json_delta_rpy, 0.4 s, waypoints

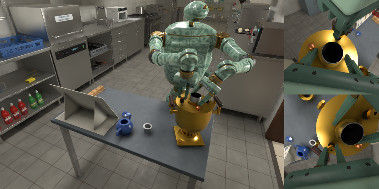R 617 -99 313, 0 -1 -100, 45 89 0, 23. L 610 -24 296, 16 -62 -77, -97 -26 0, 87. Base. Camera 1390 -265 788, -85 -6 -52, -7 100 0

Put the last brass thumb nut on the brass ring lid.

{"right": {"position": {"x": -0.4, "y": 0.2, "z": 1.1}, "rotation": {"roll": 0.3, "pitch": 0.0, "yaw": -0.3}, "grip": 0.13}, "left": {"position": {"x": -0.3, "y": -3.5, "z": -3.7}, "rotation": {"roll": -0.2, "pitch": 0.0, "yaw": 0.1}}, "base": {"forward": 0.2, "left": 0.5, "turn_left": 0.0}}
